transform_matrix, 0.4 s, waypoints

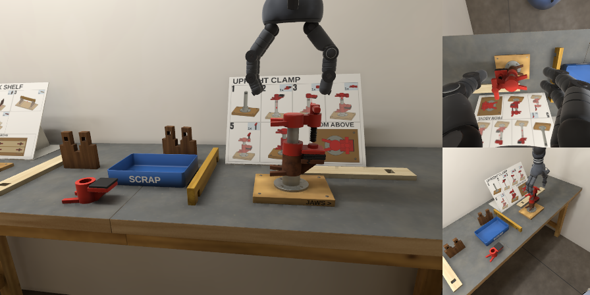R 819 -157 266, -1 1 -100, -20 98 1, 111, tips 0 -71 177, 15 63 178, -15 63 178. Base. Camera 241 -303 311, 85 45 -29, 46 -89 -3
matrix: -0.980 -0.200 -0.013 0.819 -0.200 0.980 0.010 -0.157 0.010 0.012 -1.000 0.266; gripper: 0.111; thumb: 0.000 -0.071 0.177; index: 0.015 0.063 0.178; middle: -0.015 0.063 0.178
base: 0.000 0.000 0.000

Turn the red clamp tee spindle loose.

matrix: -0.953 -0.303 -0.004 0.894 -0.303 0.953 0.007 -0.193 0.002 0.008 -1.000 0.265; gripper: 0.082; thumb: 0.000 -0.057 0.177; index: 0.015 0.044 0.178; middle: -0.015 0.044 0.178
